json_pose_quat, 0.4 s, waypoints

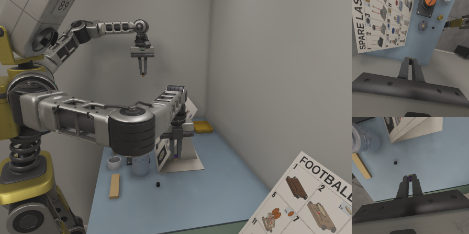R 429 -270 1001, 0 0 -100, 94 -33 0, 10. L 509 197 1205, 0 0 -100, -94 33 0, 10. Base. Camera 87 -863 1397, 47 81 -35, 87 -50 1
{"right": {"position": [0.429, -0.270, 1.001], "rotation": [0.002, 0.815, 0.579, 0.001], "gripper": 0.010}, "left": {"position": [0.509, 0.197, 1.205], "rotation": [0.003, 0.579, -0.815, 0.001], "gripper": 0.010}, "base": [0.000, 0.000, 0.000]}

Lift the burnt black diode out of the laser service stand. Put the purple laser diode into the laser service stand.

{"right": {"position": [0.403, -0.165, 1.039], "rotation": [0.000, 0.815, 0.579, 0.000], "gripper": 0.000}, "left": {"position": [0.546, 0.258, 1.234], "rotation": [0.000, 0.579, -0.815, -0.001], "gripper": 0.000}}
